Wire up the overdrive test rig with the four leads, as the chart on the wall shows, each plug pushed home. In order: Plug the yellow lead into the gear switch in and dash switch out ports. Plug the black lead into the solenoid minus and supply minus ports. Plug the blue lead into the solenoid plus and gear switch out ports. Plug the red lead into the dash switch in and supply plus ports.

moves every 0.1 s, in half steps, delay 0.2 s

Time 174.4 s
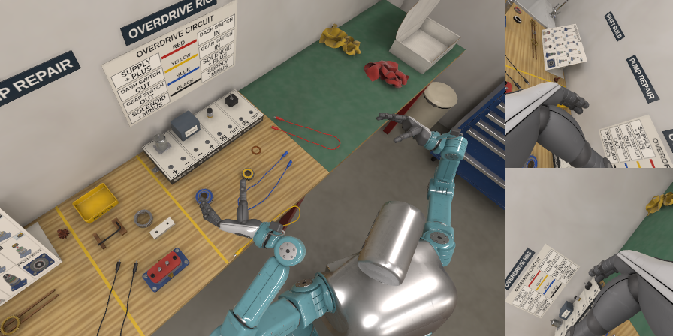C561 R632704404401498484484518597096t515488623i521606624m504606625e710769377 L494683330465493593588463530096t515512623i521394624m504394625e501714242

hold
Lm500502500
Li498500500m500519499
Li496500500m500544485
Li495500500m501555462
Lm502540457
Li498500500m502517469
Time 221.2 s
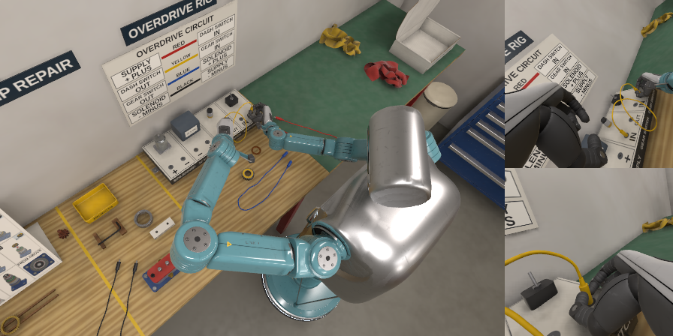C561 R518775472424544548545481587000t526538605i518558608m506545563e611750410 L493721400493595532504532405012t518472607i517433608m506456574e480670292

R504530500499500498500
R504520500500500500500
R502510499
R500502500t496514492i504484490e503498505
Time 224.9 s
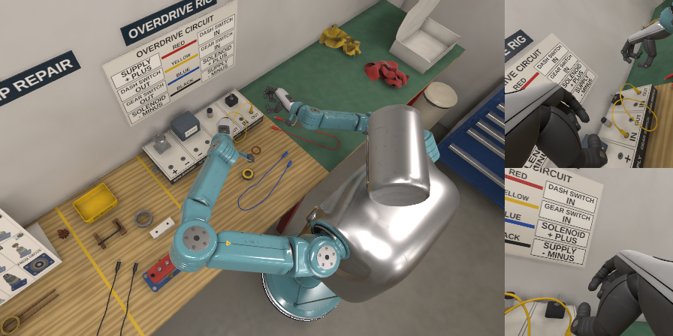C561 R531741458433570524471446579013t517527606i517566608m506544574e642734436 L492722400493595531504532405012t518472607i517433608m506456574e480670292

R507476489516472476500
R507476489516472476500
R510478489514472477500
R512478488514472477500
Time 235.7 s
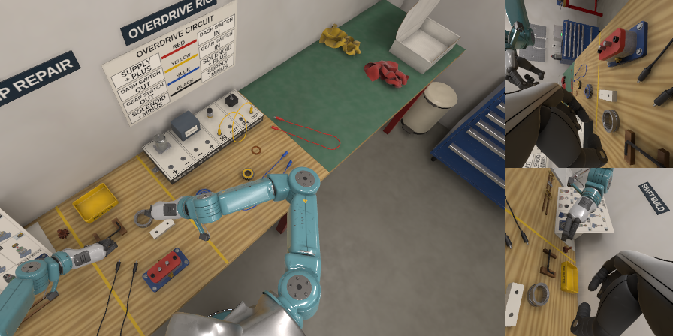C561 R447734336475589539403480485013t517527606i517566608m506544574e550701345 L398756315493580560403509477012t518472607i517433608m506456574e388677227

L516496507487478475500
L518496510484474470500
L522496512482470467500
L523494514479468461500e501508502
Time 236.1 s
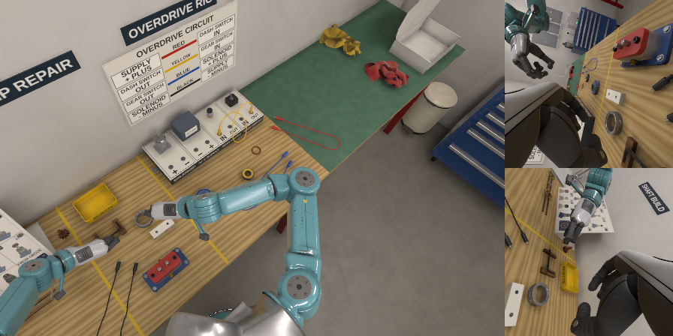C561 R447734336475589539403480485013t517527606i517566608m506544574e550701345 L400755316498584553409520464012t518472607i517433608m506456574e388677228

L527492517477464455500
L529490517474460450500
L533486520474458446500
L533484524471456441500e502512508
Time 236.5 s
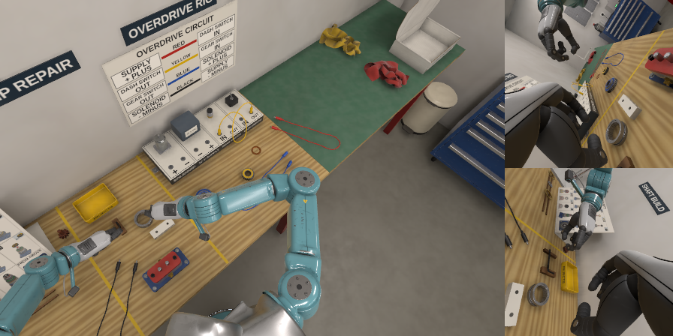C561 R447734336475589539403480485013t517527606i517566608m506544574e550701345 L406754319512591540430537439012t518472607i517433608m506456574e389678229

L532482525467456435500
L531480528465454432500
L532478530465452428500
L532478532465450423500e502516508
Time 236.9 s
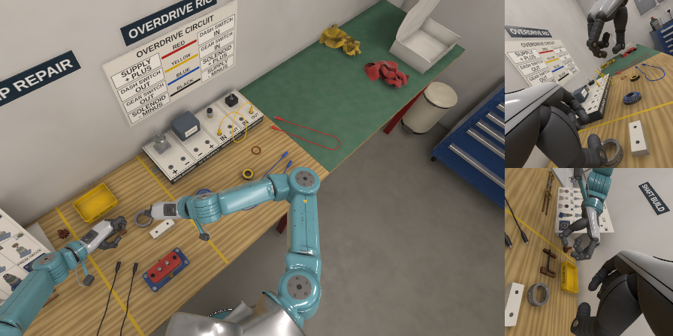C561 R447734336475589539403480485013t517527606i517566608m506544574e550701345 L415750324545585527478540411012t518472607i517433608m506456574e391679232

L528476534461450418500e502518508
L524476535459450415500e505512509
L520476537458452413500e506514510
L516478537459452410500
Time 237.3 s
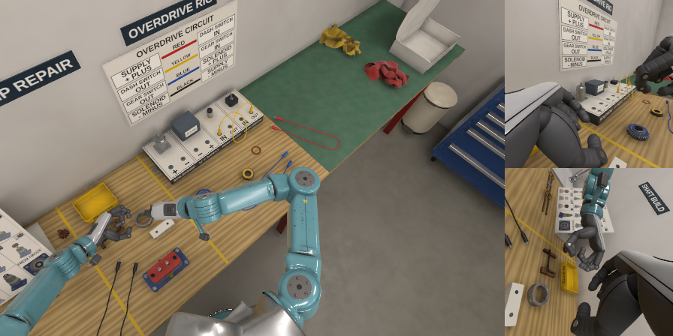C561 R447734336475589539403480485013t517527606i517566608m506544574e550701345 L422744331578556529528510405012t518472607i517433608m506456574e392682234

L507480538458450408500
L501486537457450407500
L496492535459448406500e504516507
L488500533458446404500e501518502
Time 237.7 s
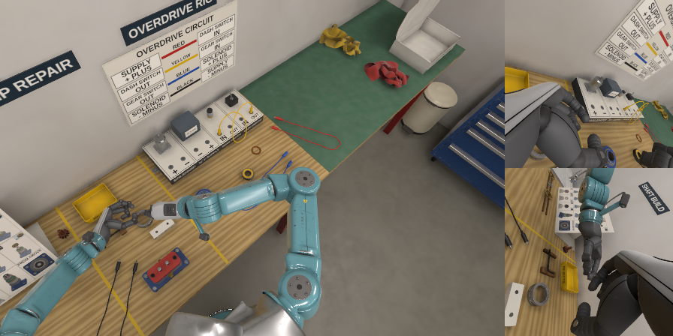C561 R447734336475589539403480485013t517527606i517566608m506544574e550701345 L425739338587517545548463421012t518472607i517433608m506456574e393684236

L477508528455444401500e499522503
L465520524453440400500e497522499
L452536513448434396500e492526491
L438556494441426393500e486532481
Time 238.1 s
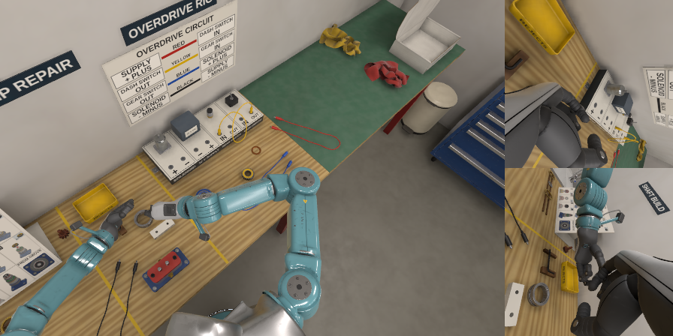C561 R447734336475589539403480485013t517527606i517566608m506544574e550701345 L419738347555480581521409463012t518472607i517433608m506456574e394688238

L432572469435422394500e479536470
L437578447435426401500e475538464
L456572433438440414500e476536461
L470560424442452425500e476534454
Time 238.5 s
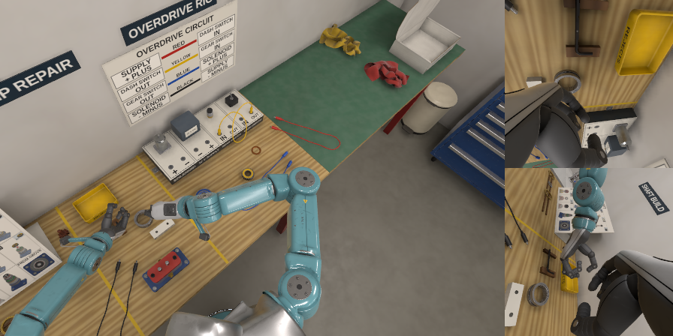C561 R447734336475589539403479485013t517527606i517566608m506544574e550701345 L406751344501498600465406498012t518472607i517433608m506456574e391693234

L484544421449462433500e479530454
L493532420453468439500e481526458
L501520425457476444500e485524460
L505510429461482449500e487522463
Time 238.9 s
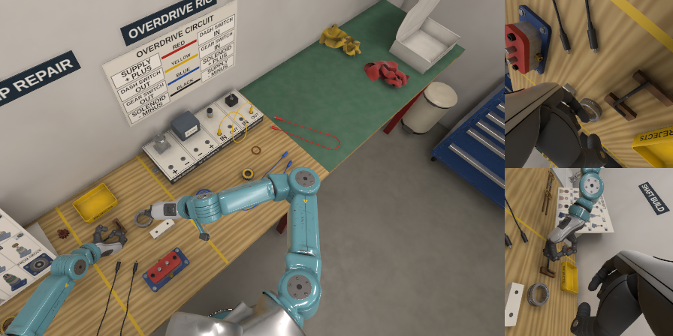C561 R447734336475589539403479485013t517527606i517566608m506544574e550701345 L399764328479544587420441510012t518472607i517433608m506456574e386700225

L507500435467486454500e489518467
L508494441473490460500e490516469
L509492450477492467500e493514474
L507490458481494472500e495510477
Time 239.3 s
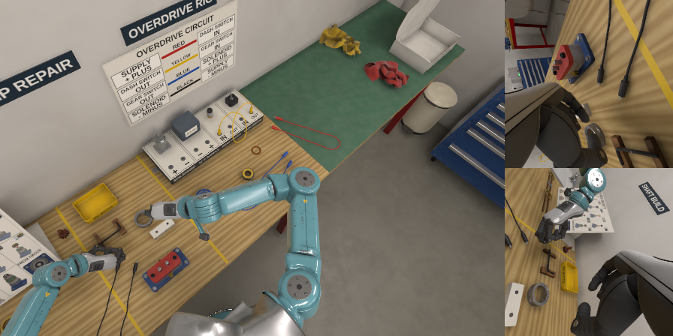C561 R447734336475589539403479485013t517527606i517566608m506544574e550701345 L401767312489571569404476510012t518472607i517433608m506456574e383705217

L505488466484496477500e497508483
L505492474489498481500
L504494483493498488500
L502496492
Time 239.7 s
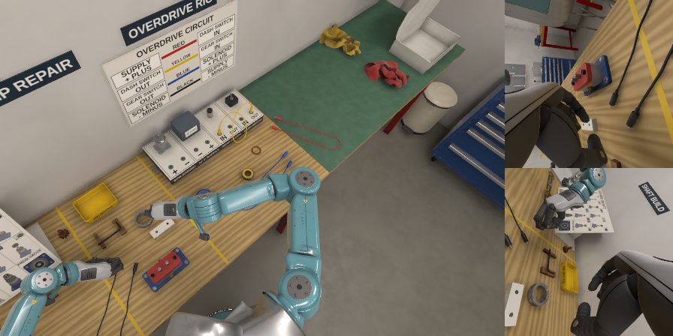C561 R447734336475589539403480485013t517527606i517566608m506544574e550701345 L403765303503581559400498508012t518472607i517433608m506456574e382707211

R500500500
hold
hold
L498510501
L499520503
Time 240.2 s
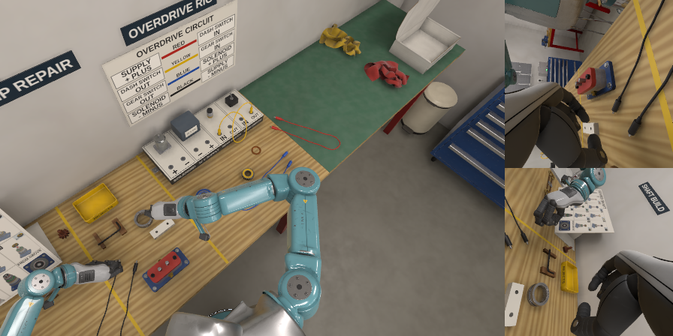C561 R447734336475589539403480485013t517527606i517566608m506544574e550701345 L403764301504582557400500507012t518472607i517433608m506456574e382707210

L502536503500502500500
L502548503
L500560504500502500500
L499566503500502500500
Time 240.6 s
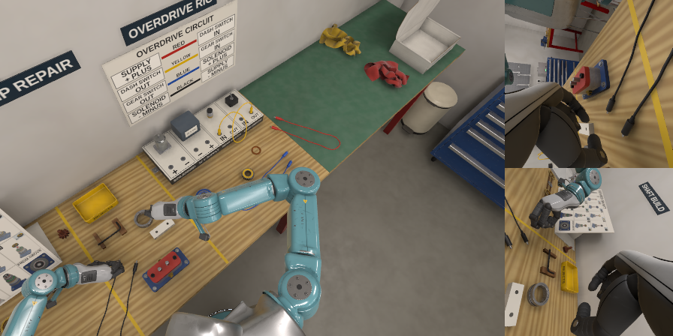C561 R447734336475589539403480485013t517527606i517566608m506544574e550701345 L403770302505582557400500508012t518472607i517433608m506456574e383709211

L501560502
L501550502
L501536502
L500526500
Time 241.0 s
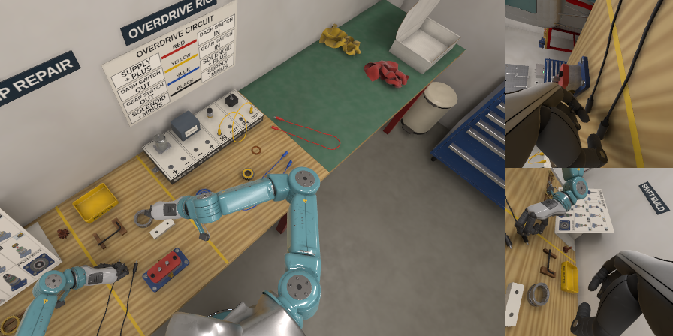C561 R447734336475589539403480485013t517527606i517566608m506544574e550701345 L404782302505582557400500509012t518472607i517433608m506456574e386716215

L498516501
L500510500
Lt500501500
hold
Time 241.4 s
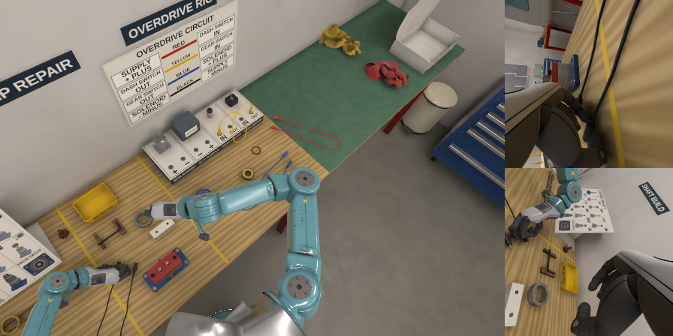C561 R447734336475589539403480485013t517527606i517566608m506544574e550701345 L404787303505582558400500509012t518472606i517433608m506456574e388719216

Lt500501500
hold
hold
Lt500496500i500505500
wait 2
Lt500497500i500504500
Li500504501
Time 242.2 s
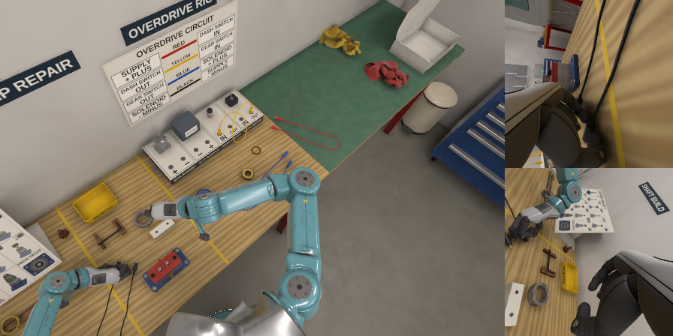C561 R447734336475589539403479485013t517527606i517566608m506544574e550701345 L404787303505582557400500509008t517470606i518437607m506456574e388720216

Li500504501
Lt500498501i500504501
Lt500497500i500505500
Lt500497500
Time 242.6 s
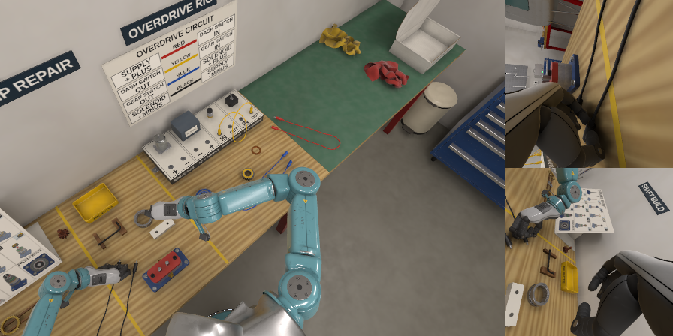C561 R447734336475589539403479485013t517527606i517566608m506544574e550701345 L404787303506582557400500509004t517467606i518439608m506456574e388720216

Lt500500499i500502499
Lt501496497i501505497m500500498
Lt502493496i502508496m500500497
R497502499 L497504499t502491496i502508496m500500497
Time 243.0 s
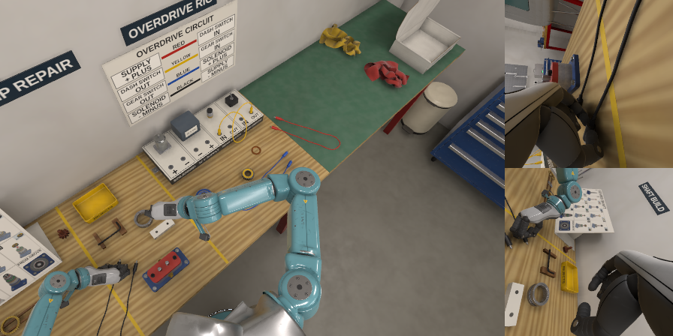C561 R447734336475589539403479485013t517527606i517566608m506544574e550701345 L404787303505582557400500509002t517466607i518441608m506456574e388720216

R496502498499502498500 L496500498t501491496i501509496m500500497
R493508493 L495490496i501509496m500500497
R488514488500502496500 L494474494m500500497
R480526482499504491500 L490454487497498499500t500494497i501507497m500500497
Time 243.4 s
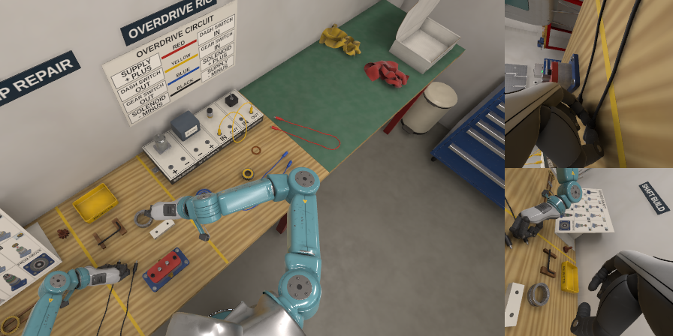C561 R446734335476589539403480486013t517527606i517566608m506544574e549702345 L404787303505582557400500509002t518466606i518442607m506456570e388719216

R468540475499506487500 L481434477494492499500t500496498i501504498m500500497
R462554469499506487500e429520495 L471424464492486498500m500500497
R457562465500506488500e427524491 L464420456489480497500m500500497
R456562463501508490500 L462424453485476498500t501494497i501505497
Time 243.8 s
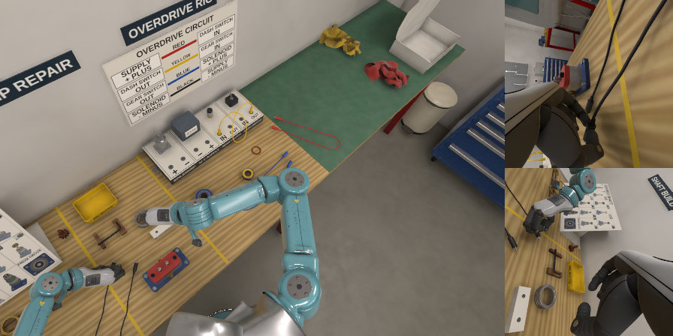C561 R443740332482590539402486489013t517527606i517566608m506544574e542704345 L401778300504583556400500507002t518466606i518442608m507456567e384714212

R456562463501508490500 L461430456483472499500i501506497m500499498
R457556461502506492500 L462440460485468498500t501492496i501507496
R461550459503506493500 L464450464485468498500t500493497i501506497
R462544457506506494500 L468460468485468498500t500494497
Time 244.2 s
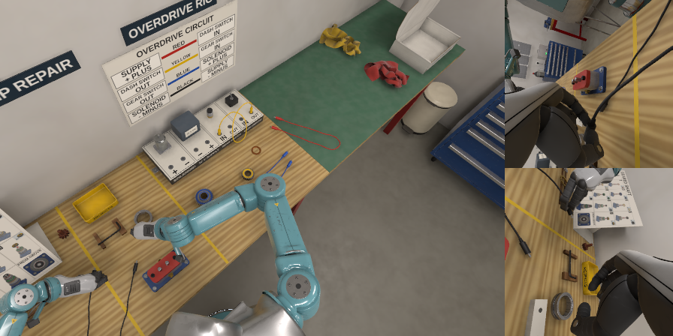C561 R434753325492591540400494494013t517527606i517566608m506544574e526710342 L393762290496588547401501489002t518466606i519442608m507456564e378703200

R461540456506508494500 L472464473487466498500t500496498i501504498
R461534449507508496500 L472472477489466497500
R462530439508510498500 L472478482492466498500
R467532435511512498500e432520446 L473482486496466498500i500504498
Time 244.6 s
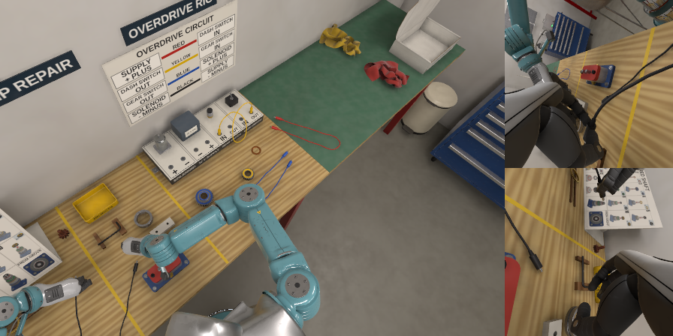C561 R426762316499590543400499499013t517527606i517566608m506544574e512716335 L386753283486592536406500466002t518466606i519442608m507455563e377696191

R474536439512514500500e436522441 L475486490499470498500
R482538452512512500500e455522450 L480486491500480500500
R493534474 L486490492500488500500
R500524493 L490492495
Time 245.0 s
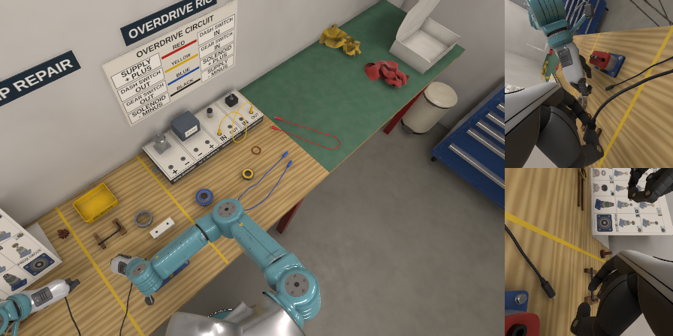C561 R419769304504587549400500508013t517527606i517566608m506544574e498721324 L380749280480594528417499444002t518466606i518442608m507455563e377692186

hold
hold
hold
R498506501498498501500
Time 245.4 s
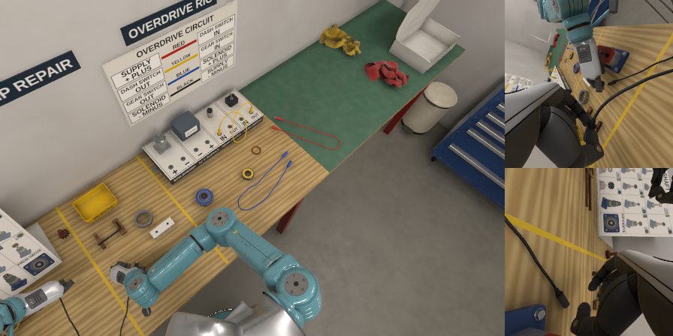C561 R418774300505586551401500510013t517527606i517566608m506544574e496724320 L377748278479594527420499440002t518466606i518442608m507455563e377691184

R497510502497494499500
R498518504496486500500
R499522506493478500500
R499528506493472500500
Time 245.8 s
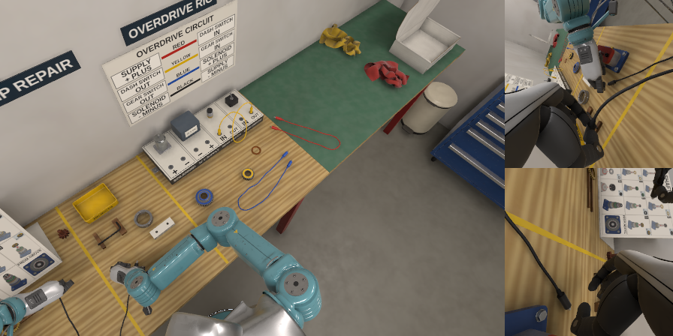C561 R418776301503587550400500505013t517527606i517566608m506544574e497725321 L377748278479594527420499440002t518466606i518442608m507455563e377691184

R499532506493470500500
R499536503493478500500
R499534503496490500500
R498526501
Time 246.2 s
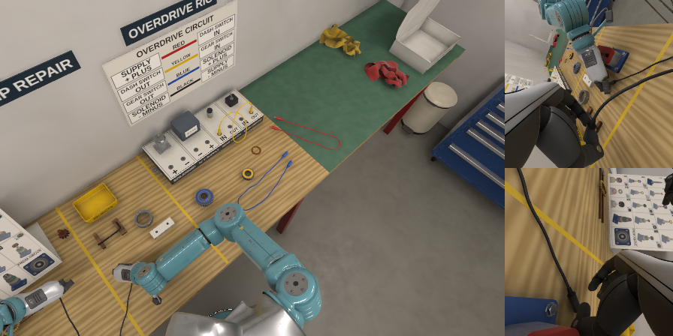C561 R417783301494589545401500487013t517527606i517566608m506544574e502726325 L377748278479594527420499440002t518466606i518442608m507455563e377691184

R500520500
R500512500
R500508500
Ri500501500
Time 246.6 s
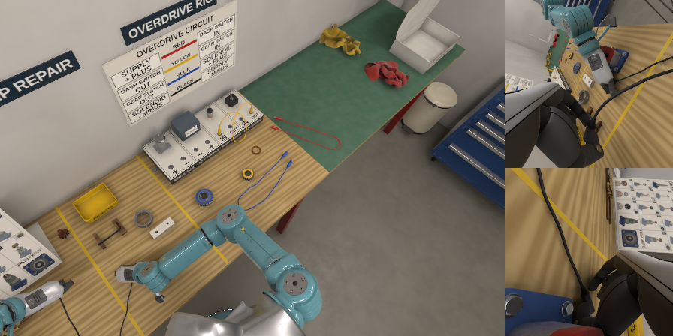C561 R417787302493589545401500486013t517527606i517566607m506544574e503727324 L377748278479594527420499440002t518466606i518442608m507455563e377691184

Ri500501501 L500500500
hold
hold
Rt501502500i500499501
Rt500505500i500496501
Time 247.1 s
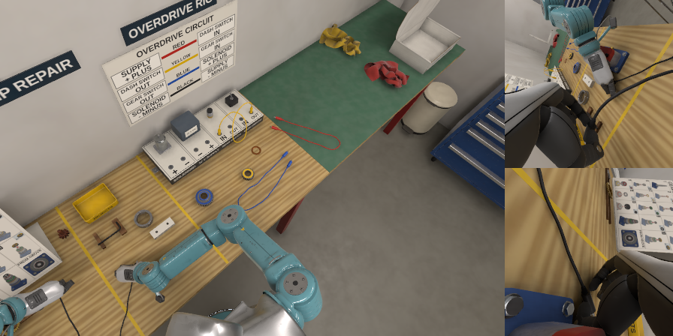C561 R417787302493589544401500486012t517528606i518566607m506544574e503728324 L378747278479594527420499440002t518466606i518442608m507455563e377691184

hold
Ri500496500
Ri500495500
Rt500501500
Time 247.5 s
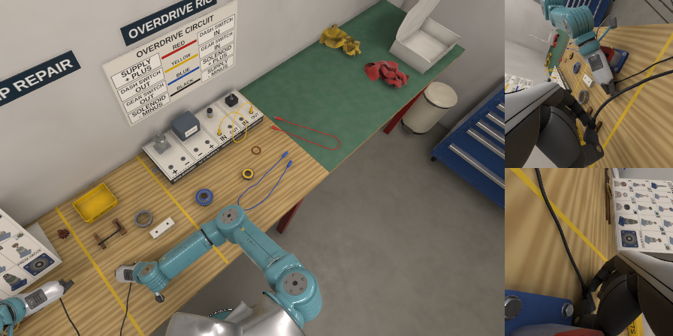C561 R416787301493589544401499486007t517532606i518563607m506544574e503728324 L377748278479594527420499440002t518466606i518442608m507455563e377691184

Rt500502501i500496501
Rt501503500i501496501
Rt501499500
Rt501501499i500498499
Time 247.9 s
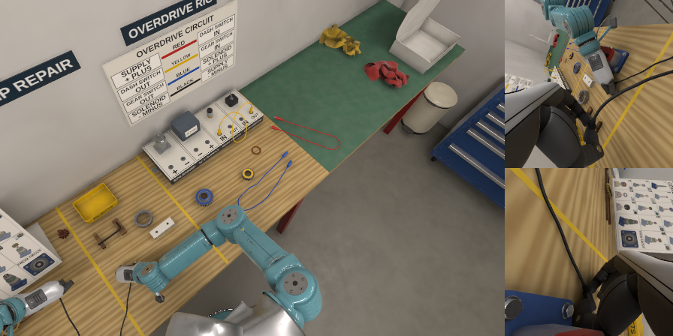C561 R417787301493589544401499485003t517534607i518559608m506544574e503728324 L378747278479594527420499440002t518466606i518442608m507455563e377691184

Rt501505497i501495497m500500497
Rt501509495i501492496
Ri501493497m500500497
R503500501t501509496i501492497m500500497 L498498497
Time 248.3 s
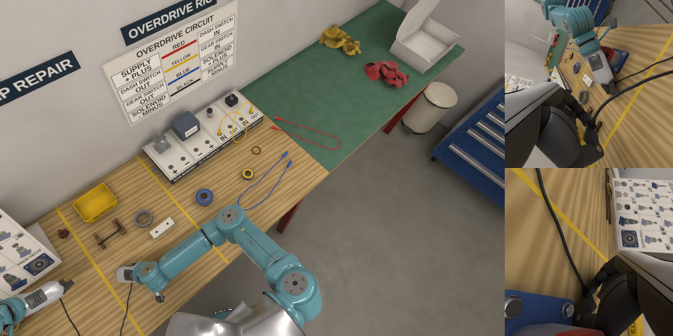C561 R417787301493589544401500486002t517534605i519558606m506544572e503728324 L378747278479594527420499440002t518466606i518442608m507455563e377691184

R503494501m500500497e496490505 L499494491499498498500
R499478498m500500497 L499486479499494498500
R495458491t501506498i501495498m500500497 L497478464498492497500
R491434477496498500500t501503499i501497499m500500497 L495468442495490496500
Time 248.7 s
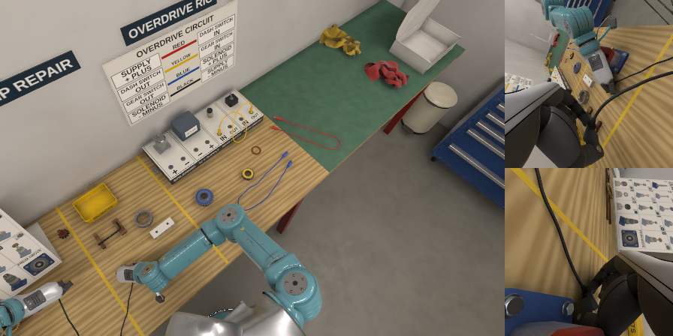C561 R417785301494589544401500486001t517535606i518558607m506544568e503726325 L377746276479594527421500439002t518466606i518442608m507455563e377690181

R487416468491498501500m500500497 L495462423495488496500
R487404463487500501500m500500497 L496460413495488496500i501505497
R490400461484500500500m500501498e479456508 L495462412495486496500t500495498i501506497
R495396465480500503500e484454512 L495462416495486496500t500494497i501507496
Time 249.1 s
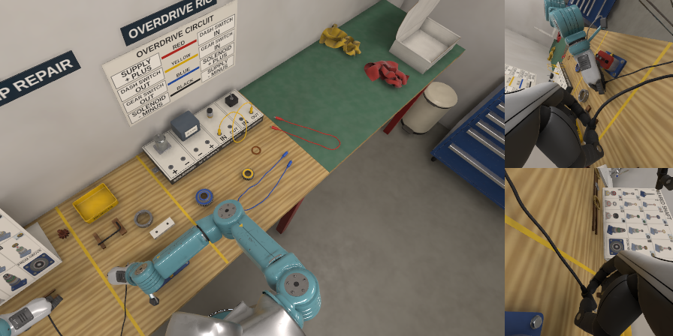C561 R415769295493592539401498485002t517534606i519558607m507544564e499720326 L376739261479595522426500432002t518466606i518442608m507455563e380688167

R499394472479500504500e492458514 L496462420495486496500t500492497
R507394481478500506500t500505498i500496498e503462517 L494462426496486498500t501491496i502508495
R513394487479502508500e510464520 L493460431496484498500t501490495i502509494
R522394494480502510500t501505498e516466523 L494458440496484498500i502509495
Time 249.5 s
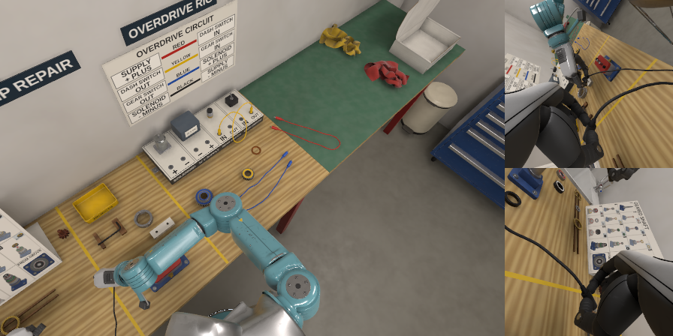C561 R414747289490596525401493485002t517534606i519558607m506545563e498711329 L375731244479596518434500425002t517466606i518442608m507455563e386688152

R526396500481502511500e522468524 L494454448497482499500t501492496
R532398511483502515500t501506498i501495498e531468528 L491452459500482500500t501491495
R538400516486504516500t501507497i501494497 L491450466500480500500t501494497i501507496
R541402522489504513500t501506498i501495498m500500499 L490444473501478502500t500496498i500504498
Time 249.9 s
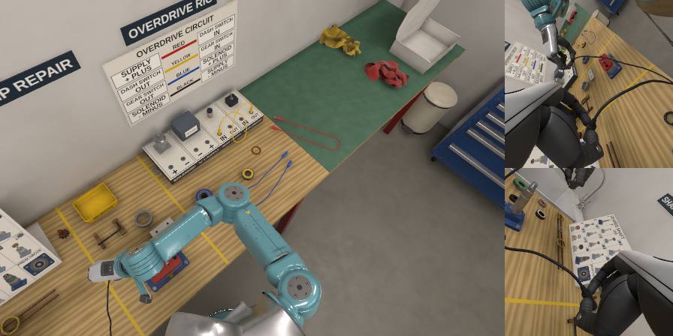C561 R420725288481597512402483488002t517535606i518558607m506545563e502704334 L373721233478597514444499417002t518466606i519442608m507455563e392688143

R541404524493502511500t501507497i501494497 L490442476503476501500
R539412521495502510500t501508496i501493496 L492442475506474501500
R533422515495502508500t501506497i501494497 L490444473506474501500
R522442510496500505500t501507496i501493496 L493458474504480502500
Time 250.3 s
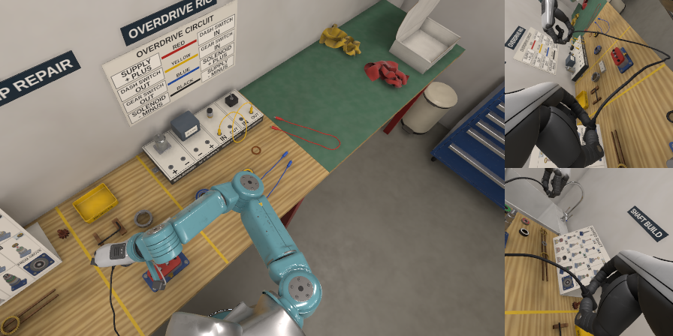C561 R427707292473596507404474491002t517535606i518558608m507545562e508699338 L372711228476596512457500410002t518466606i518442608m507455563e394689140

R511462503499500503500t501504498i501496498 L495472477503488501500
R503482501 L497488488501494502500
R500494500 L498496497
hold
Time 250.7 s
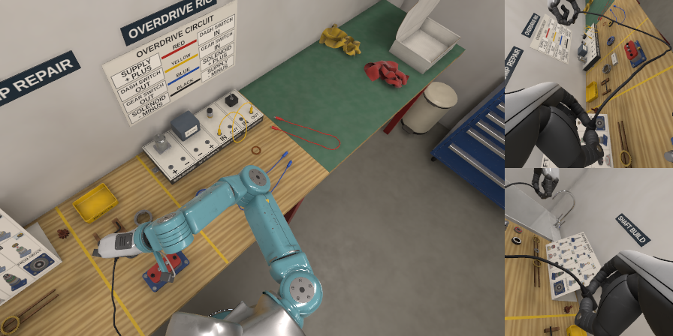C561 R431696293469595506405470492002t517535606i519558607m507545562e511693340 L370703222473595512469503405002t518466606i518442608m507455563e397689137

hold
R500500500
hold
hold
